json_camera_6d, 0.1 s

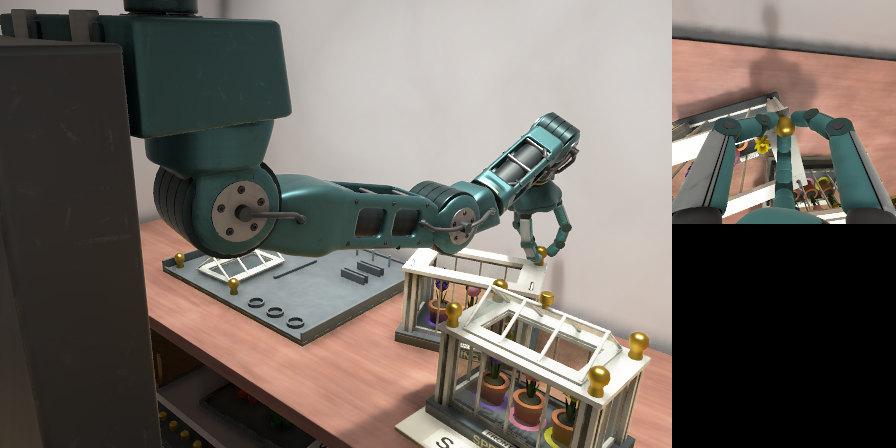R 383 50 1041, 26 90 36, 36 26 -90, 18, tips 0 -16 152, 16 9 152, -16 9 152. Base. Camera 573, 2 -94 -34
{"arm": {"position": [0.383, 0.050, 1.041], "rotation": [0.896, -0.360, 0.260, 0.363, 0.258, -0.895], "gripper": 0.018, "thumb": [0.000, -0.016, 0.152], "index": [0.016, 0.009, 0.152], "middle": [-0.016, 0.009, 0.152]}, "base": [0.000, 0.000, 0.000]}

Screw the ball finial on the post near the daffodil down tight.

{"arm": {"position": [0.382, 0.050, 1.041], "rotation": [0.963, -0.270, 0.004, 0.079, 0.270, -0.960], "gripper": 0.002, "thumb": [0.000, 0.004, 0.141], "index": [-0.012, -0.006, 0.133], "middle": [0.010, -0.006, 0.134]}, "base": [0.000, 0.000, 0.000]}
